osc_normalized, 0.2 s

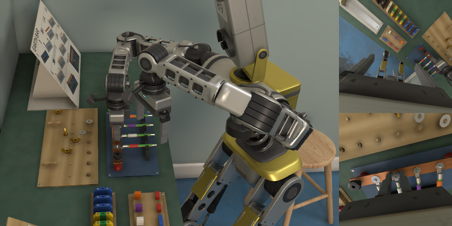R 350 -262 54, 1 0 -100, -44 -90 0, 23. L 401 45 311, 0 0 -100, 0 -100 0, 110. Base. Camera 986 986 1152, -46 -67 -58, -84 54 4

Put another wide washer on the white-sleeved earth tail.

[0.000, 0.001, -0.002, 0.000, 0.000, 0.000, 0.39, 0.000, 0.000, 0.000, 0.000, 0.000, 0.000, -1.00, 0.000, 0.000, 0.000]
